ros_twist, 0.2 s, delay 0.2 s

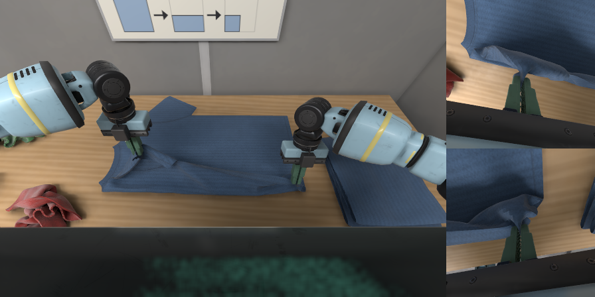R 405 -218 884, -33 1 -94, -1 -100 -1, 4. L 453 241 964, -11 0 -99, -1 -100 0, 4. Base. Head 0 52. Camera 93 0 1431, 62 0 -79, 0 -100 0

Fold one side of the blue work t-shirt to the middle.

right_twist: {linear: {x: 0.000, y: 0.000, z: 0.000}, angular: {x: 0.00, y: 0.00, z: 0.00}}
right_gripper: {position: 0.003}
left_twist: {linear: {x: 0.000, y: 0.000, z: 0.000}, angular: {x: 0.00, y: 0.00, z: 0.00}}
left_gripper: {position: 0.002}
cmd_vel: {linear: {x: 0.000, y: 0.000}, angular: {z: 0.00}}
head: {pan: 0.00, tilt: 0.00}
